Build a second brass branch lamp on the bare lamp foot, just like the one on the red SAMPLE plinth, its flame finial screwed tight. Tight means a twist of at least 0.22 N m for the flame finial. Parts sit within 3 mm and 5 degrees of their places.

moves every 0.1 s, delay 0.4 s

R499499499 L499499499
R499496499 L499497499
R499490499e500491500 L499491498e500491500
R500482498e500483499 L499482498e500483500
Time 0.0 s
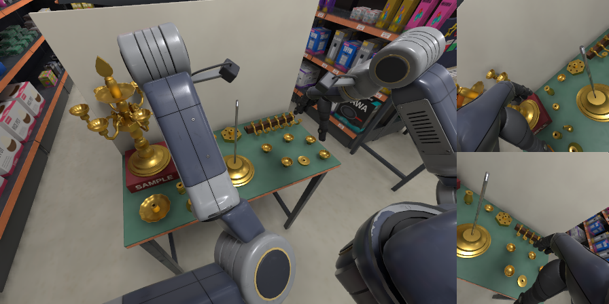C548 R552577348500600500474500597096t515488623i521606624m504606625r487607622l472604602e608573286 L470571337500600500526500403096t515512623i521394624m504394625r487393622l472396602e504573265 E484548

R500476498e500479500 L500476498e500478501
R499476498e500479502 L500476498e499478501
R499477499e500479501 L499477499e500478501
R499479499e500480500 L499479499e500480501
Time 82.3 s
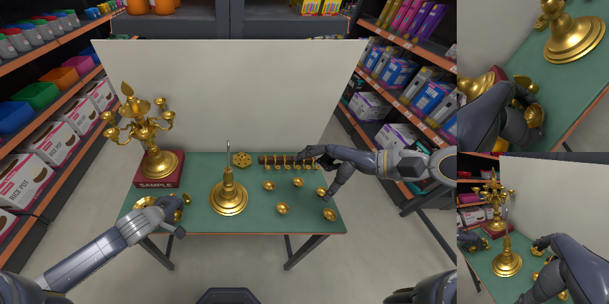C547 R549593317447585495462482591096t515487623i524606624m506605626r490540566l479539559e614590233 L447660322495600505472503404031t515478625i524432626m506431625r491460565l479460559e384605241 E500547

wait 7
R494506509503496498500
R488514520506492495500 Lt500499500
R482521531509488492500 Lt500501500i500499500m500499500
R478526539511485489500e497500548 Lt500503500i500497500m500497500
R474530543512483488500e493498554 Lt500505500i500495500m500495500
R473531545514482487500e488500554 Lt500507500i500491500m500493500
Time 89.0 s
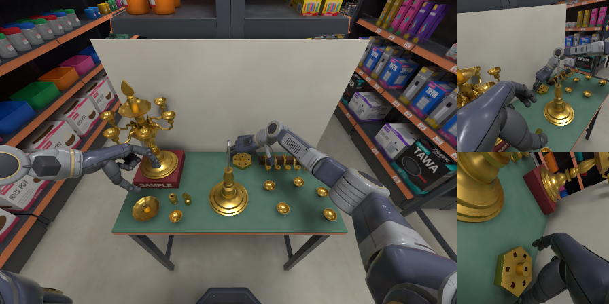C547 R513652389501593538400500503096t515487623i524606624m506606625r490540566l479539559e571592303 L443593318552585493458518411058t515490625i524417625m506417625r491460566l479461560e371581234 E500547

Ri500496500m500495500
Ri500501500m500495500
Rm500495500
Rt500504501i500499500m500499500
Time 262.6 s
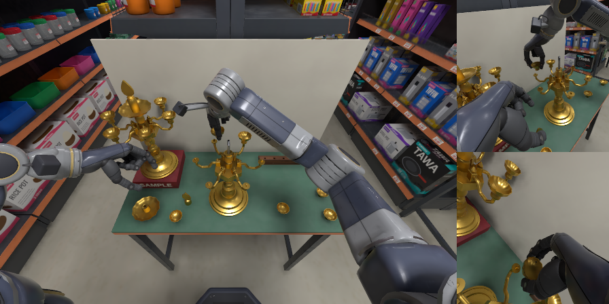C547 R487597366507600502475500597032t515522625i524569625m506570625r490541565l479539558e556580312 L443592319552585493459518411032t515486624i515421625m506457574r490460566l479461559e376592238 E500547

R498501500498500502500
hold
R500502499499500501500
R500503499
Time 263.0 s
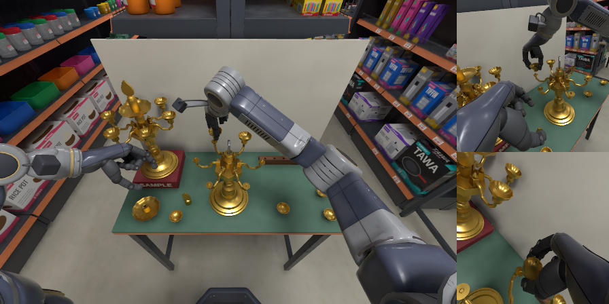C547 R485598366502600498475503597032t515522625i524569625m506570625r490541565l479539558e555581312 L443593319552585493459518411032t515486624i515421625m506457574r490460566l479461559e376592238 E500547

hold
hold
hold
R501501498502500500500
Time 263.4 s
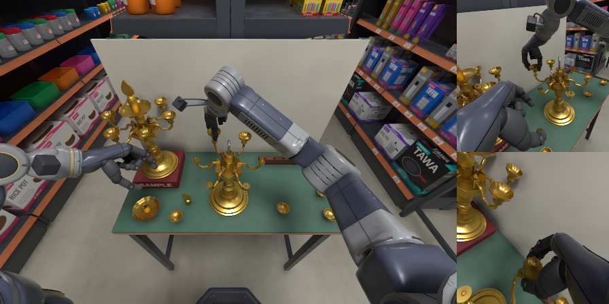C547 R484599366501600496475504597032t515522625i524569625m506570625r490541565l479539558e554581312 L443593319552585493459518411032t515486624i515421625m506457574r490460566l479461559e376592238 E500547

R501502498
R501502498502500500500
R501503498
R501505498501500500500
R501506498
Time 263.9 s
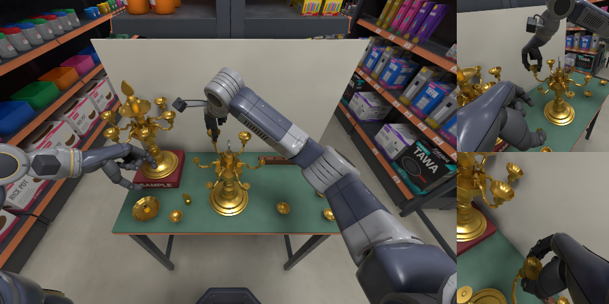C547 R484599366501600497475503597032t515522625i524569625m506570625r490541565l479539558e554582312 L443593319552585493459518411032t515486624i515421625m506457574r490460566l479461559e376592238 E500547

hold
hold
R501499499
hold
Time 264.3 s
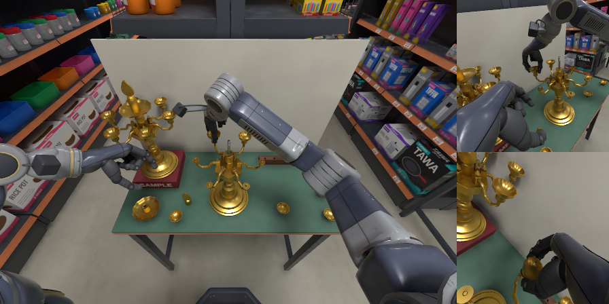C547 R484601366501600499475501597032t515522625i524569625m506570625r490541565l479539558e555583311 L443593319552585493459518411032t515486624i515421625m506457574r490460566l479461559e376592238 E500547

Rt500500499m500499500
Rt500500499
Rt500499500i500501500m500501500
Rt500498501i500503500m500502500
Rt500496501i500504500m500504500
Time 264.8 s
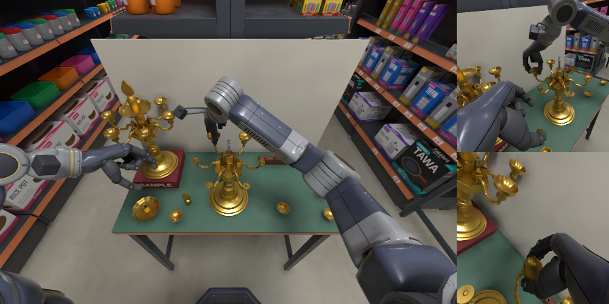C547 R484602366501600499475501597032t515523625i524569625m506570625r490541565l479539558e555584311 L443593319552585493459518411032t515486624i515421625m506457574r490460566l479461559e376592238 E500547

Rt500495500i500505500m500505500
Rt500489500i500512500m500512500
Rt500489500i500513500m500512500r500500501l500500501
hold
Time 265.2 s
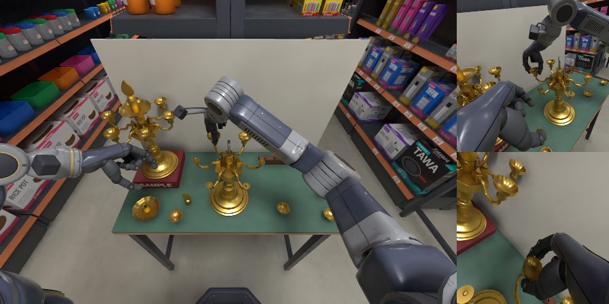C547 R484602366501600499475501597035t515521625i524570625m506571625r490541565l479539558e555584311 L443593319552585493459518411032t515486624i515421625m506457574r490460566l479461559e376592238 E500547

hold
hold
Rr500499500
hold
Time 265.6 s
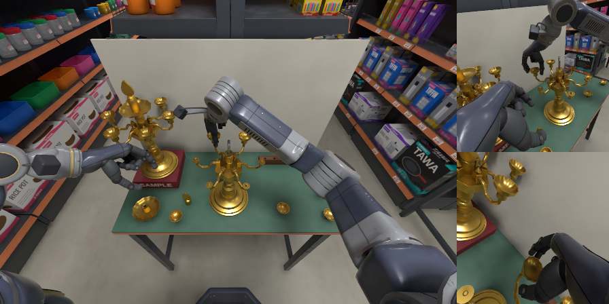C547 R484602366501600499475501597058t515510625i524583626m507583626r490541565l479539559e555584311 L443593319552585493459518411032t515486624i515421625m506457574r490460566l479461559e376592238 E500547

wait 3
R501498499
R501491499
R501483498
R501478496500501500500
R501477493e498485505
R502480484500502499500
